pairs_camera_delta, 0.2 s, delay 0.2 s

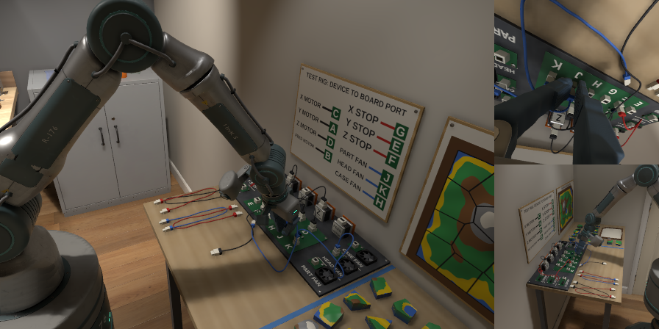R 98 170 895, 21 68 71, -66 -43 61, 9. Base. Camera 628, 5 -87 -49

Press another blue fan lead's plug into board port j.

position x=-1 y=+5 z=+2 grip=-9 | base forward=+0 left=+0 turn_left=+0.0
